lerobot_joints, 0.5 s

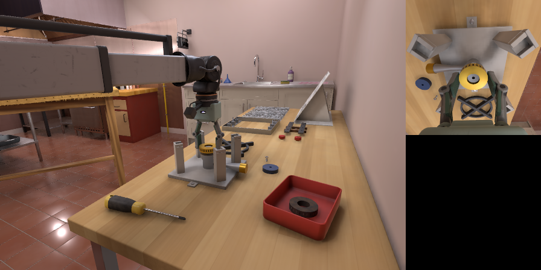R joints 16 89 174 173 0 -89 -15, 825 -227 84, 0 0 -100, 2 100 0, 57. Torso joints 638. Base. Camera 239 -508 311, 85 44 -28, 44 -90 -4
{"j1.pos": 16.3, "j2.pos": 88.9, "j3.pos": 174.4, "j4.pos": 173.3, "j5.pos": 0.0, "j6.pos": -88.9, "j7.pos": -15.2, "grip.pos": 60, "t1.pos": 637.8, "forward.pos": 0.0, "left.pos": 0.0, "turn_left.pos": 0.0}

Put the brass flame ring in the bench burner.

{"j1.pos": 16.3, "j2.pos": 88.2, "j3.pos": 174.6, "j4.pos": 173.5, "j5.pos": 0.0, "j6.pos": -88.1, "j7.pos": -15.2, "grip.pos": 75, "t1.pos": 637.9, "forward.pos": 0.0, "left.pos": 0.2, "turn_left.pos": 0.0}
